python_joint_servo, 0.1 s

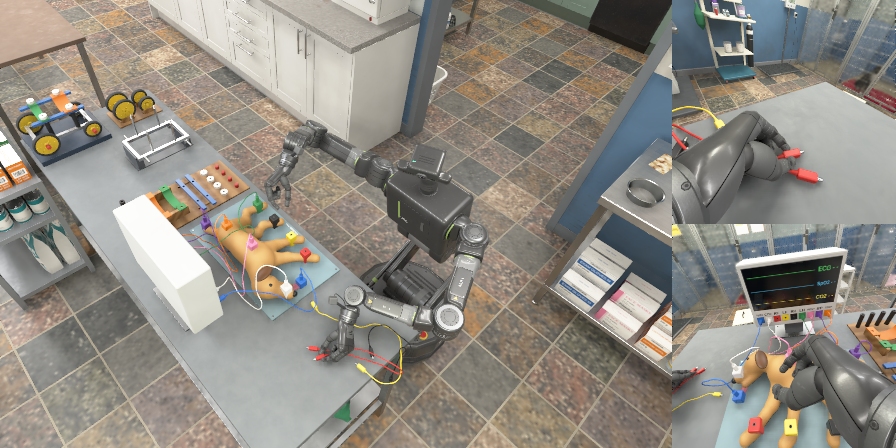R joints 123 80 -75 112 -85 69 -108, 503 -301 252, 23 63 -74, 94 -34 0, 9, tips 14 29 124, 15 64 125, 6 43 74, -10 40 66, -21 39 60. L joints 93 28 -87 93 26 -90 150, 689 134 13, 66 -25 -71, -36 -93 0, 1, tips 17 -34 125, 16 -58 126, 6 -44 73, -10 -40 65, -21 -39 59. Torso joints 151. Base. Camera 1150 592 1446, -47 -45 -76, -73 68 5
right.servo_j([2.141, 1.390, -1.307, 1.961, -1.492, 1.199, -1.894])
right.gripper.move(0.009)
right.move_thumb(0.014, 0.029, 0.124)
right.move_index(0.015, 0.064, 0.125)
right.move_middle(0.006, 0.043, 0.074)
right.move_ring(-0.010, 0.040, 0.066)
right.move_little(-0.021, 0.039, 0.060)
left.servo_j([1.627, 0.481, -1.525, 1.620, 0.458, -1.571, 2.622])
left.gripper.move(0.001)
left.move_thumb(0.017, -0.034, 0.125)
left.move_index(0.016, -0.058, 0.126)
left.move_middle(0.006, -0.044, 0.073)
left.move_ring(-0.010, -0.040, 0.065)
left.move_little(-0.021, -0.039, 0.059)
torso.move(0.151)
base.move(0.000, 0.000, 0.000)

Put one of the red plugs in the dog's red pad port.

right.servo_j([2.143, 1.391, -1.306, 1.963, -1.491, 1.201, -1.892])
right.gripper.move(0.010)
left.servo_j([1.656, 0.480, -1.500, 1.625, 0.488, -1.601, 2.586])
left.gripper.move(0.000)
left.move_thumb(0.018, -0.057, 0.116)
left.move_index(0.020, -0.037, 0.117)
left.move_middle(0.006, -0.044, 0.071)
left.move_ring(-0.010, -0.040, 0.063)
left.move_little(-0.021, -0.040, 0.056)
